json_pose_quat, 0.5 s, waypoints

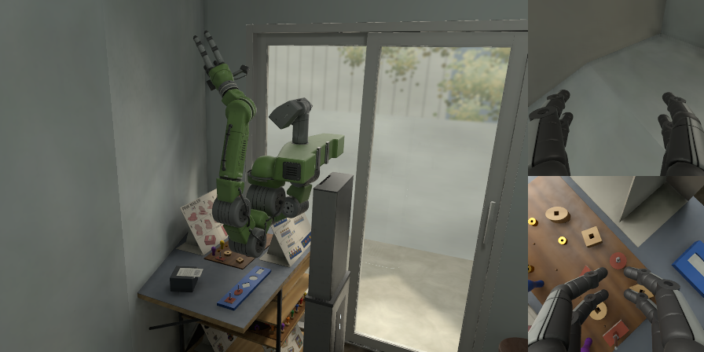R 493 -383 102, -27 -28 -92, -74 68 1, 22, tips 18 -19 147, 18 19 147, -18 19 147, -18 -19 146. L 263 286 1102, 66 -31 68, 26 -76 -60, 126, tips 18 74 147, 18 -74 147, -18 -74 147, -18 74 147. Base. Camera -499 1479 1099, 40 -87 -28, -91 -42 2
{"right": {"position": [0.493, -0.383, 0.102], "rotation": [0.183, 0.396, -0.897, 0.075], "gripper": 0.022, "thumb": [0.018, -0.019, 0.147], "index": [0.018, 0.019, 0.147], "middle": [-0.018, 0.019, 0.147], "ring": [-0.018, -0.019, 0.146]}, "left": {"position": [0.263, 0.286, 1.102], "rotation": [0.235, -0.307, 0.257, -0.886], "gripper": 0.126, "thumb": [0.018, 0.074, 0.147], "index": [0.018, -0.074, 0.147], "middle": [-0.018, -0.074, 0.147], "ring": [-0.018, 0.074, 0.147]}, "base": [0.000, 0.000, 0.000]}

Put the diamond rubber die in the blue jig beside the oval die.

{"right": {"position": [0.532, -0.452, 0.090], "rotation": [0.166, 0.534, -0.822, 0.110], "index": [0.018, 0.019, 0.146], "middle": [-0.018, 0.020, 0.147], "ring": [-0.018, -0.020, 0.146]}, "left": {"position": [0.264, 0.285, 1.102], "rotation": [0.234, -0.306, 0.256, -0.887]}, "base": [-0.001, 0.000, 0.000]}
